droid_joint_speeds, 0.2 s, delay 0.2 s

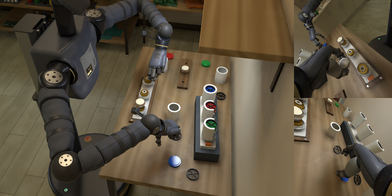R joints 74 63 -81 113 86 -51 -6, 495 -186 78, 0 1 -100, 57 82 1, 62, tips 14 9 124, 23 85 125, 6 85 125, -10 40 66, -21 39 59. L joints 78 63 -79 124 110 -64 -42, 380 150 117, 0 -1 -100, 12 99 -1, 38, tips 15 -20 124, 24 -73 125, 7 -73 125, -10 -43 56, -22 -42 51. Torso joints 674. Base. Camera 572 -934 1075, -14 69 -71, 98 21 0

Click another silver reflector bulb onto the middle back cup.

[-0.04, 0.01, 0.01, -0.25, -0.16, 0.04, 0.21, 0.35, 0.000, 0.000, 0.000, 0.000, 0.000, 0.000, 0.000, 0.000, 0.000, 0.000, 0.000, 0.000, 0.000, 0.000, 0.000, 0.04, -0.35, 0.00, 0.03, -0.02, -0.10, 0.03, 0.75, 0.000, 0.000, 0.000, 0.000, 0.000, 0.000, 0.000, 0.000, 0.000, 0.000, 0.000, 0.000, 0.000, 0.000, 0.000, 0.000, 0.000, 0.000, 0.00]
